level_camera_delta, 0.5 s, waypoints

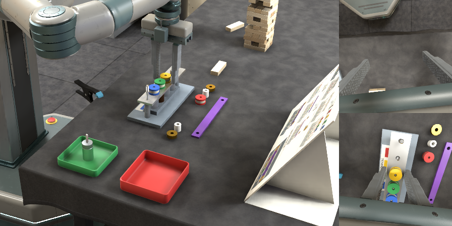R 7 761 1366, 0 100 0, 90 0 -43, 45. L 26 692 1731, 0 100 0, 34 0 94, 128. Camera 843, 1 54 84, 100 -2 0

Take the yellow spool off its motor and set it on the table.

R500477499500500500455 L500500500
